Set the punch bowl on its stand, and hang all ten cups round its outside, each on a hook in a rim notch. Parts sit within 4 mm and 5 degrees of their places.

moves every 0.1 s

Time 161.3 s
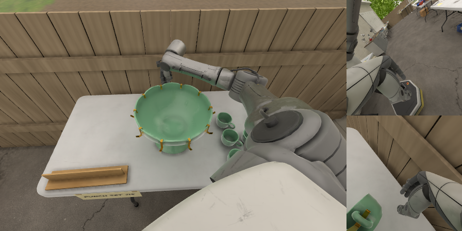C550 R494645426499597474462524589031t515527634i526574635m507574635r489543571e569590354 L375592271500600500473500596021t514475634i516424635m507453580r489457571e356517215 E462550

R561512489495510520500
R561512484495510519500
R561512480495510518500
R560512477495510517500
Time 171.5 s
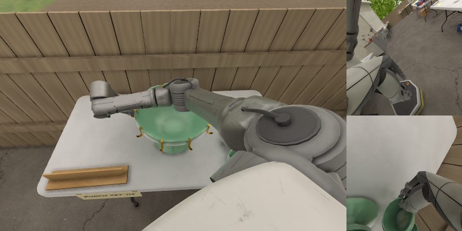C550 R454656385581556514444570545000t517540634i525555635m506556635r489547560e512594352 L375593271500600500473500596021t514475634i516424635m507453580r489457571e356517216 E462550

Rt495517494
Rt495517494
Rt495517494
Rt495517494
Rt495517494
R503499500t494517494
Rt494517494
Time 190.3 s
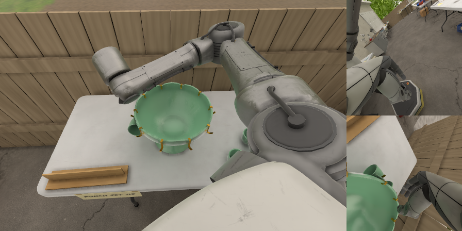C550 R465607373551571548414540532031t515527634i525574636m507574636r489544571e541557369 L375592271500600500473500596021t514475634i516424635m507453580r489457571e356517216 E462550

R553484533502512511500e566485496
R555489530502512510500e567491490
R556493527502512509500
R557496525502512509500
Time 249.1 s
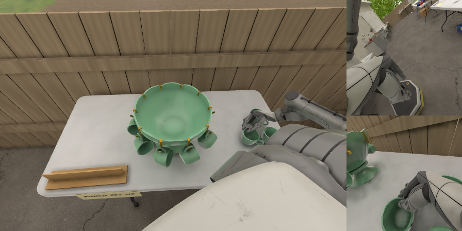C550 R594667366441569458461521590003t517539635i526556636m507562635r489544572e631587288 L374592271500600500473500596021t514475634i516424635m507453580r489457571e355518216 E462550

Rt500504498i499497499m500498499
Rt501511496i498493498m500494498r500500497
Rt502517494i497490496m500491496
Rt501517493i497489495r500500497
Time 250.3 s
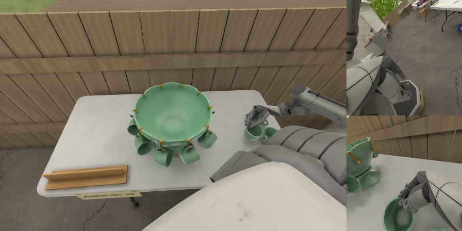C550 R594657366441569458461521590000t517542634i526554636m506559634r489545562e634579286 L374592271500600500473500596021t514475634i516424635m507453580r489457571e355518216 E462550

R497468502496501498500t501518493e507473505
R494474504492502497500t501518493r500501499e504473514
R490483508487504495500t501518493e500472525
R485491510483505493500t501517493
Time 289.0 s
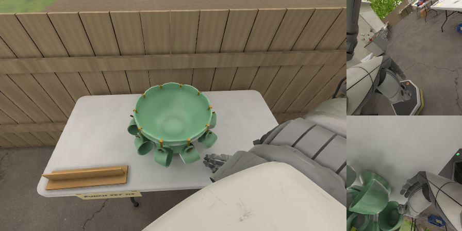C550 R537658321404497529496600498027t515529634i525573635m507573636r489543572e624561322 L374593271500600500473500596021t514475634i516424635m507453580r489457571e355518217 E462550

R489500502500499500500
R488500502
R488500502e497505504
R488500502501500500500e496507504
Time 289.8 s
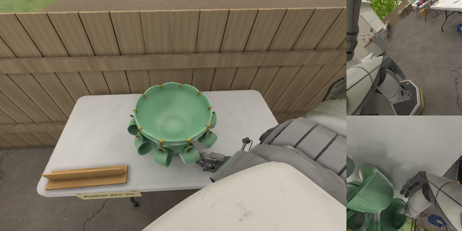C550 R527659324404497528496600499027t515529634i525573635m507573636r489543572e622566323 L374592271500600500473500596021t514475634i516424635m507453580r489457571e355518216 E462550

R489500502
R490500501
R493500501
R497499500
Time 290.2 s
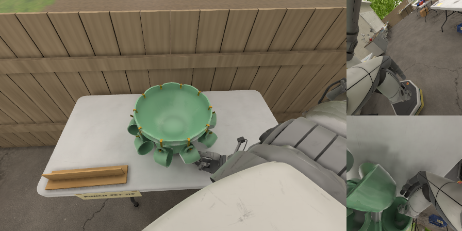C550 R523659325404497528496600499027t515529634i525573635m507573636r489543572e621569323 L374592271500600500473500596021t514475634i516424635m507453580r489457571e355518216 E462550

hold
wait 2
Rt500502500i500498500m500495499
Rt501504500i500496500m500494499
Rm500494499
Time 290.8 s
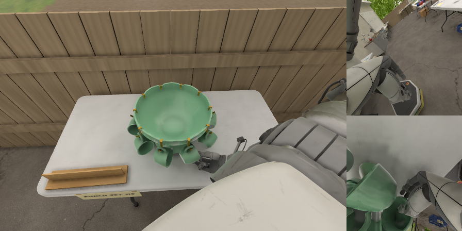C550 R523659325404497528496600499023t515531634i525571635m507569635r489543572e621569323 L374592271500600500473500596021t514475634i516424635m507453580r489457571e355518216 E462550

Rt500503500i500496500m500495500
Rt500503500i500496500m500496500
Ri500496500m500496500
Rt500503500i500496500m500495500
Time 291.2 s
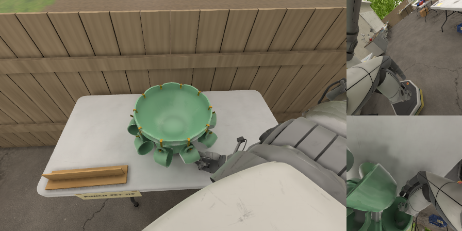C550 R523659325404497528496600499014t516534634i525566635m507563635r489543572e621569323 L374592271500600500473500596021t514475634i516424635m507453580r489457571e355518216 E462550

Rt500503500i500496500
Rt500503500i500496500m500496500
Rt500503500i500496500m499500500
Rt500503500i500495500
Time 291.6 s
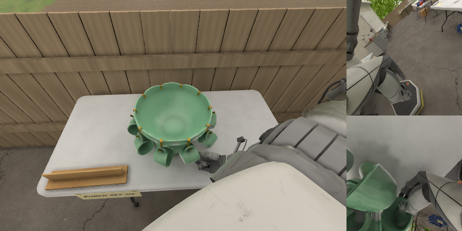C550 R523659325404497528496600499006t516538634i526561635m507560636r489543572e621569323 L374592271500600500473500596021t514475634i516424635m507453580r489457571e355518216 E462550

Rt500503501i500495500m500501500
Rt501503501i500495500
Rt501504500i500501500
Rt501506500
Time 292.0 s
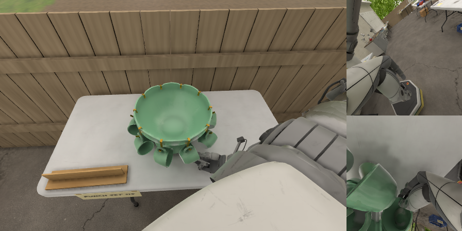C550 R523659325404497528496600498002t517541635i526558636m507561635r489543572e621569323 L374592271500600500473500596021t514475634i516424635m507453580r489457571e355518216 E462550

Rt501506498i499496498m500497499r500500499
Rt501507497i498491497m500496498r500500497
Rt500506497m500495498
Rt500509497r500500497
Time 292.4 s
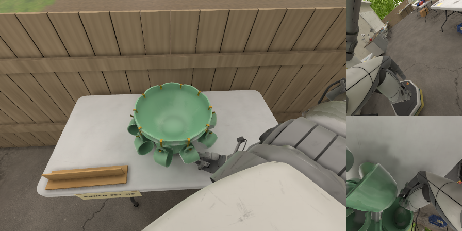C550 R523659325404497528496600498000t517542634i526557635m507559635r489544569e621569323 L374592271500600500473500596021t514475634i516424635m507453580r489457571e355518216 E462550

Rt501512496i498493498r500500497
Rt501513495m499496498r500500497
Rt501513495i498492497r500500497
Rt501513496i498491497r500500497
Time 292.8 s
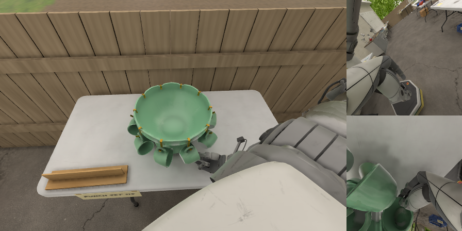C550 R523659325404497528496600498000t517543634i525557636m507559635r489544566e621569323 L374592271500600500473500596021t514475634i516424635m507453580r489457571e355518216 E462550

Rt501513495r500501497
Rt501514495r500501497
Rt500514495i498491496
Rt500514495m500495498r500501498
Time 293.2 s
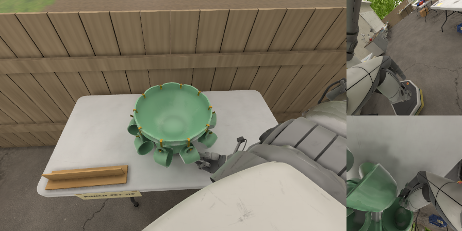C550 R523659325404497528496600498000t517543634i526556636m506558634r489545562e621569323 L374592271500600500473500596021t514475634i516424635m507453580r489457571e355518216 E462550

Rt500515495
R500497498t500515494i498491496r500501499
R500495498t500516494r500501499
R500494498t500516494i497490496
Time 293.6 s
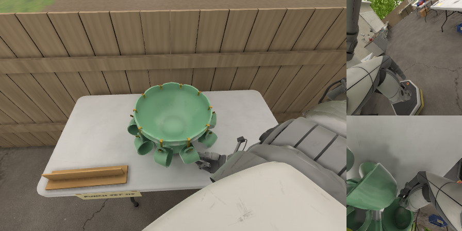C550 R522658325404497528496600498000t517543634i526556635m507559635r489546561e622568323 L374592271500600500473500596021t514475634i516424635m507453580r489457571e355518216 E462550

R501494498t500516494m499494497
R501495498t500516494
R500496498t500517493
Rt500517493
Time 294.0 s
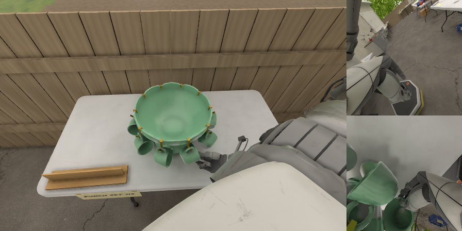C550 R523657324404497528496600499000t517543634i526556635m506559635r489546560e622567323 L374592271500600500473500596021t514475634i516424635m507453580r489457571e355518216 E462550

Rt500517493
Rt500517494
Rt500517494
Rt500517494
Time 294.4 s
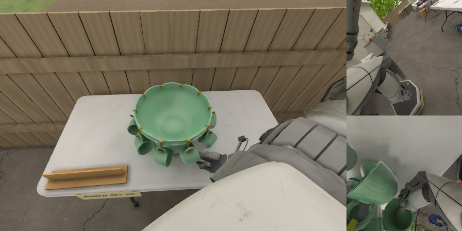C550 R523657324404497528496600499000t517543634i526556635m506559635r489546560e622567323 L374592271500600500473500596021t514475634i516424635m507453580r489457571e355518216 E462550

Rt499517493
Rt499517493
Rt499517493
Rt499516494
Rt499516494
Rt499516494
Rt499517494
Rt499517494
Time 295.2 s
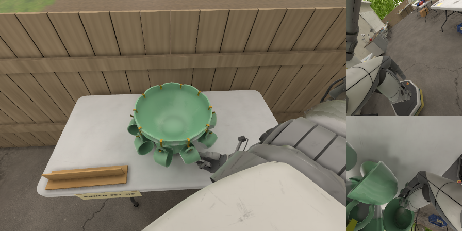C550 R523657324404497528496600499000t517543634i526556635m506559635r489546560e622567323 L374592271500600500473500596021t514475634i516424635m507453580r489457571e355518216 E462550

Rt499517493
Rt498517493
Rt498516493
R500499498498501501500t498516494i497489496
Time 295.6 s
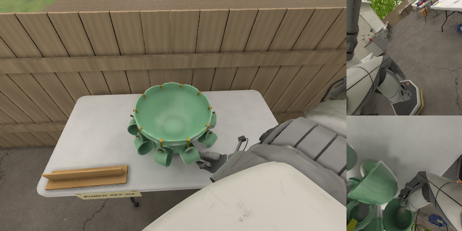C550 R523657324404497528496600498000t517543634i526556635m506559635r489546560e622567323 L374592271500600500473500596021t514475634i516424635m507453580r489457571e355518216 E462550

R501498497496503501500t498516494
R501499496494505500500t498517494m500494497
R500500496494506500500t498517493
R500502498496504500500t498517493
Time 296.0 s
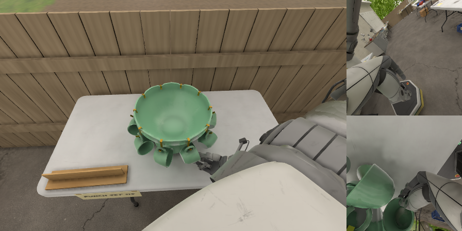C550 R523657323406499535495599490000t517543634i525556636m507559635r489546560e623567322 L374592271500600500473500596021t514475634i516424635m507453580r489457571e355518216 E462550

R500504499t498517493
R499504500t497517494
R499502500t497517494
R500500499t497517494
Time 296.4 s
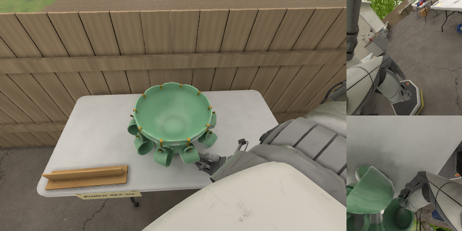C550 R523659324407499536495599490000t517543634i525556636m507559634r489546560e622569322 L374592271500600500473500596021t514475634i516424635m507453580r489457571e355518216 E462550

Rt497517493
Rt497517493
Rt497517493
R500500499t497513495i498492497m500496498
Rt499504499i500497499m500499500
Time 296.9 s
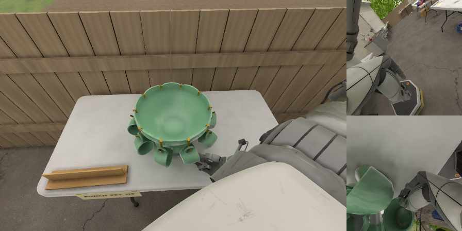C550 R523659324407499536495599490000t517543634i525556636m507559635r489546560e622569322 L374592271500600500473500596021t514475634i516424635m507453580r489457571e355518216 E462550

R500500499t500499500i500501500m500501500
hold
Ri499501500
Rt500500499i500501500m500501500
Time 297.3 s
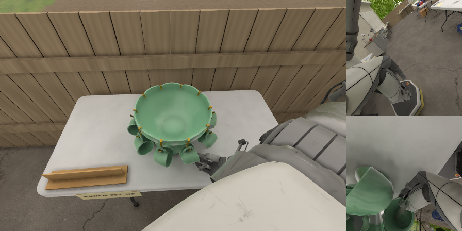C550 R523659324407499536495599490002t517541634i525558636m507560635r489546560e622569322 L374592271500600500473500596021t514475634i516424635m507453580r489457571e355518216 E462550

Rt500498500i500503500m500503500
Rt499493500i500507499m500508500r500499503
Rt498490500i500512499m500511500r500498506
R502499498t498489500i500513500m500512501r500498508
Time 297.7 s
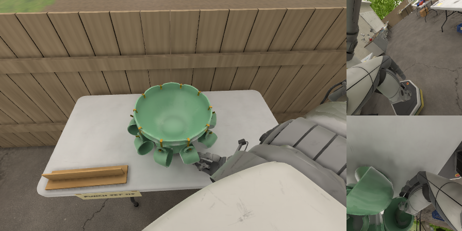C550 R523659324407499536495599490019t516533634i525567635m507570635r489545565e622569322 L374592271500600500473500596021t514475634i516424635m507453580r489457571e355518216 E462550

R505499497i500510500r500498507
R509498496m500503500r500499505
R514498495
R519497493t500499500
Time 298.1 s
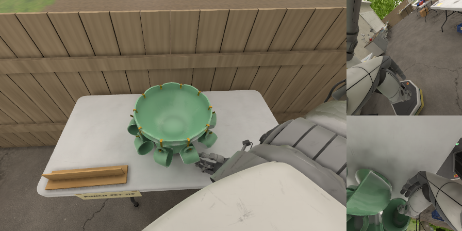C550 R527659322407499536495599490030t515528634i525574635m507575635r489543571e623567322 L374592271500600500473500596021t514475634i516424635m507453580r489457571e355518216 E462550

R522497491
R520497492
R517498494
R513498495
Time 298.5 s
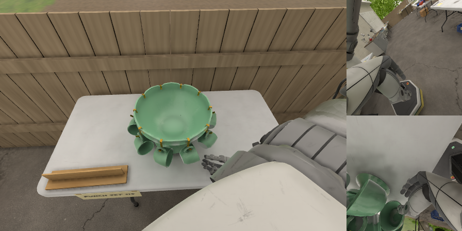C550 R536658319407499536495599490030t515527634i525574635m507574635r489543571e624562322 L374592271500600500473500596021t514475634i516424635m507453580r489457571e355518217 E462550

R508498496
R503499498
hold
hold
R500499499
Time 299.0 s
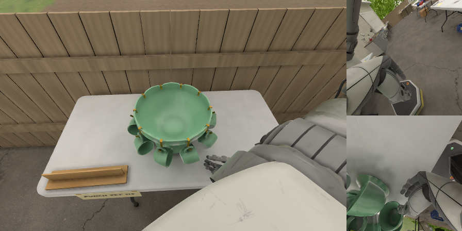C550 R537657319407499536495599490030t515527634i525574635m507574635r489543571e624561321 L374592271500600500473500596021t514475634i516424635m507453580r489457571e355518217 E462550

R500499498499500501500t500501500m500499500
R499500496497501501500t500503500
R498502493495502502500t501508498i500497499m500497499r500500499
R496504487490504504500t500501500i500498500m500499500r500500501
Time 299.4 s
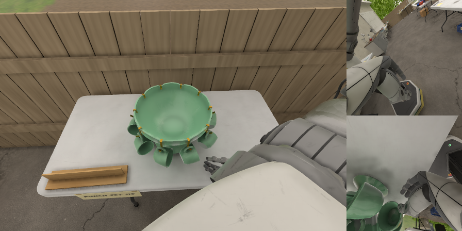C550 R537658317407499538492598484024t516532633i525573635m507573635r489543570e624561321 L374592271500600500473500596021t514475634i516424635m507453580r489457571e355518216 E462550

R494505481485505506500t500503499m500498500r500501500
R491506477481506507500t499496501i500502501m500500501r500500501
R487507476478507507500i500500501
R483507478476508507500
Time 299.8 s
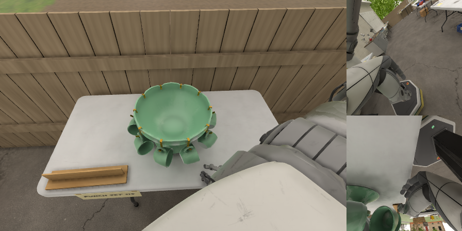C550 R532661308412502547479588457027t515529634i525573636m507572635r489543571e623568321 L374592271500600500473500596021t514475634i516424635m507453580r489457571e355518217 E462550

R480507480475507507500
R478506481475507506500
R476506483475506505500
R473505485475506504500
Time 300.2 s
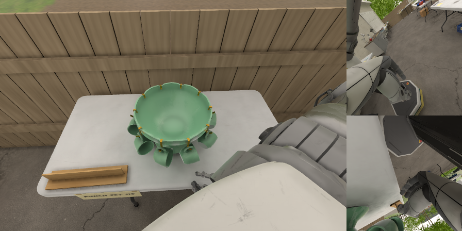C550 R522665301417513554466564431027t515529634i525572636m507572635r489543571e620576323 L374592271500600500473500596021t514475634i516424635m507453580r489457571e355518217 E462550

R471504488475505503500
R469502490475505502500
R467500492475505499500
R465497492476504496500
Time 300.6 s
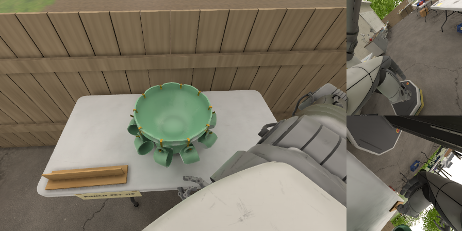C550 R509667297421533552458535416027t515529634i525572636m507572635r489543571e613584328 L374592271500600500473500596021t514475634i516424635m507453580r489457571e355518216 E462550

R463493494479504493500e486514507
R467491496485503491500e492516498
R473490496489502491500e490514502
R477491497492502491500e476509519
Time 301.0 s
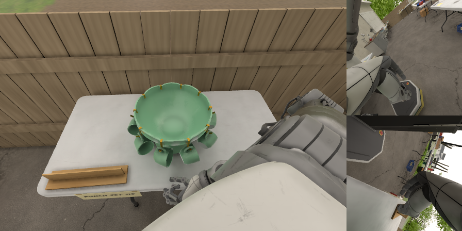C550 R495664296429553546458520412027t515529634i525572636m507572635r489543571e608590329 L374593271500600500473500596021t514475634i516424635m507453580r489457571e355518217 E462550

R475491499494503488500e457504538
R470491501496503483500e434500551
R467490502497502478500e414495556
R466490504500502474500e399489553
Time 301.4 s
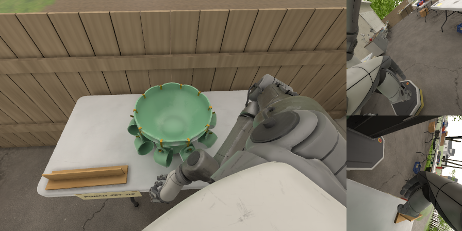C550 R482661296447572544461526412027t515529634i525572636m507572635r489543571e582591349 L374593271500600500473500596021t514475634i516424635m507453580r489457571e356518216 E462550

R467492506504502473500e392483543
R468494508507503474500e393479529
R469495509510504476500
R472497509513504477500
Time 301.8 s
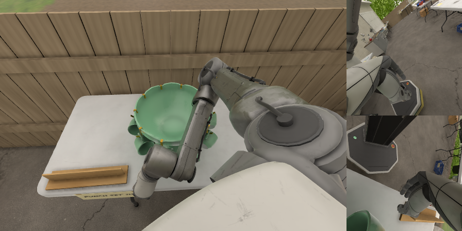C550 R471659301477580555472549417027t515529634i525572636m507572635r489543571e539583362 L375593271500600500473500596021t514475634i516424635m507453580r489457571e356518216 E462550

R476498510516505479500
R481499509519505482500
R485500508520505485500
R490501507521506487500
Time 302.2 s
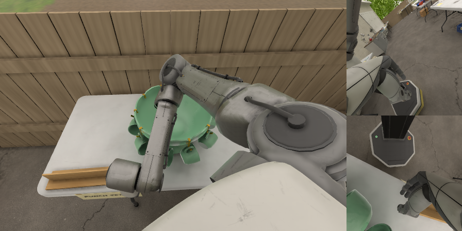C550 R465659306498567574483573434027t515529634i525572636m507572635r489543571e506578357 L375593271500600500473500596021t514475634i516424635m507453580r489457571e356518216 E462550

R494501507523506489500
R498502506524505492500
R502503506524504493500e462507471
R505504507525503495500e460501468
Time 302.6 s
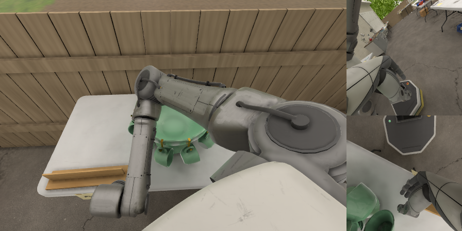C550 R465659311512532594494595468027t515529634i525572636m507572635r489543571e487580346 L375593271500600500473500596021t514475634i516424635m507453580r489457571e356518216 E462550

R506504507525503497500e465503468
R507503506523503498500e476510472
R508503505520503498500e481509475
R506503504514502500500e484504480
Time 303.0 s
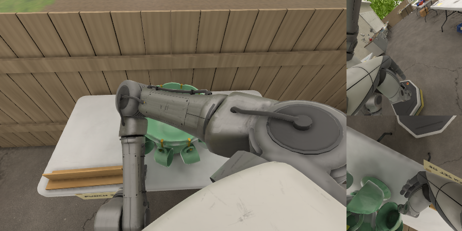C550 R468658314515499599498600501027t515529634i525572636m507572635r489543571e474582333 L375593271500600500473500596021t514475634i516424635m507453580r489457571e356518216 E462550

R504502502508501501500e489500487
Re495500494
hold
hold
hold
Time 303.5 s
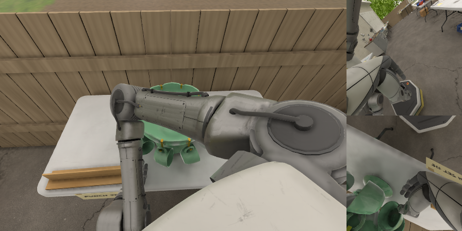C550 R468658315516495599497600506027t515529634i525572636m507572635r489543571e471582330 L375593271500600500473500596021t514475634i516424635m507453580r489457571e356518216 E462550

R501500499500500500500
hold
R501500501
R502500504
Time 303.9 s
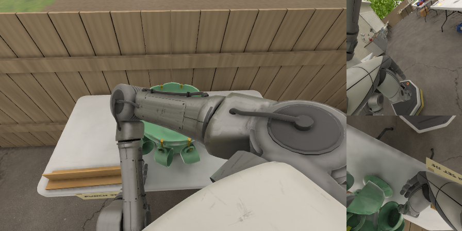C550 R468659315515495599498600506027t515529634i525572636m507572635r489543571e471582330 L375593271500600500473500596021t514475634i516424635m507453580r489457571e356518216 E462550

R503500508500501500500
R503500510
R502500511
R502500511
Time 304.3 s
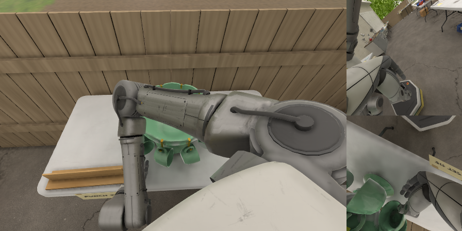C550 R469659319516495599498600506027t515529634i525572636m507572635r489543571e473581332 L375593271500600500473500596021t514475634i516424635m507453580r489457571e356518216 E462550

R503500512
R503500512
R503500512
R503500512
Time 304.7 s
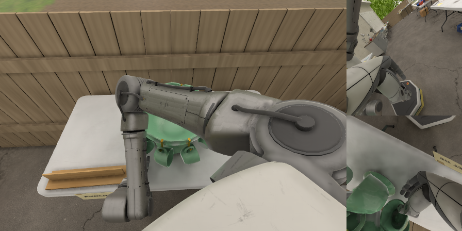C550 R470659324516495599498600506027t515529634i525572636m507572635r489543571e475579335 L375593271500600500473500596021t514475634i516424635m507453580r489457571e356518216 E462550

R503500512500501499500
R503500512
R502500510
R502500507
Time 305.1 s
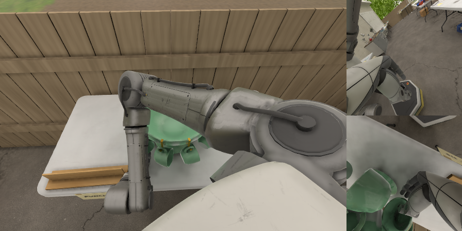C550 R470659329517495598499600506027t515529634i525572636m507572635r489543571e476577338 L375593271500600500473500596021t514475634i516424635m507453580r489457571e356518216 E462550

R502500504
hold
hold
R501499500
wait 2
R502500501
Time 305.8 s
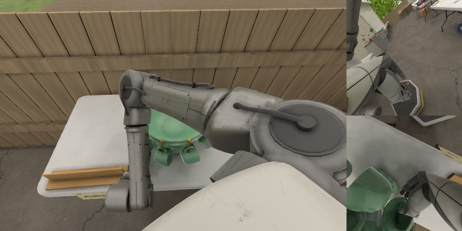C550 R471660330517495598499600506027t515529634i525572636m507572635r489543571e477576339 L375593271500600500473500596021t514475634i516424635m507453580r489457571e356518216 E462550

hold
hold
Rt500501500i500498500m500499500
Rt501504500i500494499m500496500
Rt501505500i500493499m500495500
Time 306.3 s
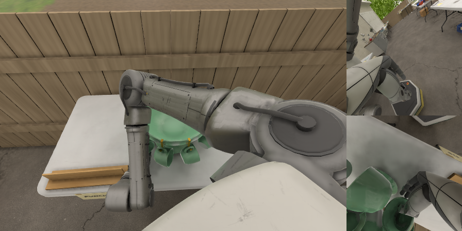C550 R471660330517495598499600506024t515530634i525570636m507571635r489543571e477576339 L375593271500600500473500596021t514475634i516424635m507453580r489457571e356518216 E462550

Rt501505500i500494500m500495500
Rt501504500i500496500m500495500
Rt501504500i500496500m500495500
Rt501504500i500495500m500495500
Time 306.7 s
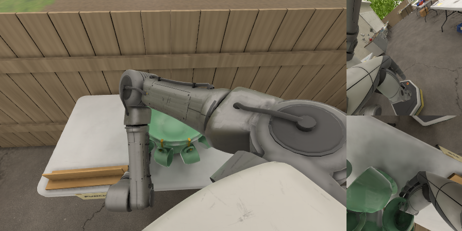C550 R471660330517495598499600506012t516536634i525563635m507564636r489543571e477576339 L375593271500600500473500596021t514475634i516424635m507453580r489457571e356518216 E462550

Rt501504500i500495500m500495500
Rt501504500i500495500m500495500
Rt501504500i500494500m500494500
Rt501504501m500499500
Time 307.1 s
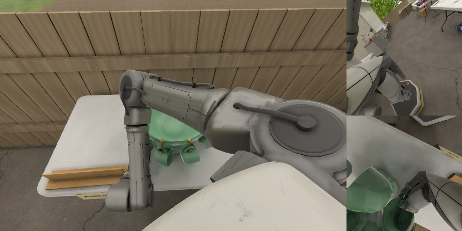C550 R471660330517495598499600506002t517540634i525557636m507559636r489543571e477576339 L375593271500600500473500596021t514475634i516424635m507453580r489457571e356518216 E462550

Rt500503499i500498499m500497498
Rt501510496i499496497m499494496r500501498
Rt502516493i498493496m499490495r500500497
Rt502517493i498493497r500500497
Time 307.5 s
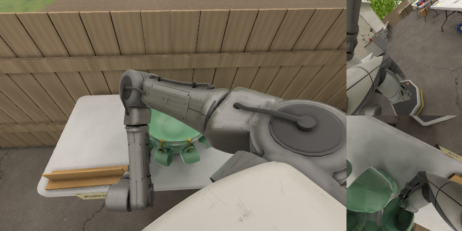C550 R471660330517495598499600506000t517542634i525556635m506558635r489544570e477576339 L375593271500600500473500596021t514475634i516424635m507453580r489457571e356518216 E462550

Rt501517493i498493497r500500497
Rt501516494i498492497r500500497
Rt501515495r500500497
Rt501515494r500500497
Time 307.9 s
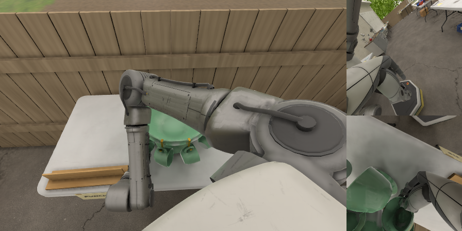C550 R471660330517495598499600506000t517542634i525556635m506558635r489544566e477576339 L375593271500600500473500596021t514475634i516424635m507453580r489457571e356518216 E462550

Rt501516494r500501497
Rt501516494r500501497
Rt501516494r500501497
Rt501516494
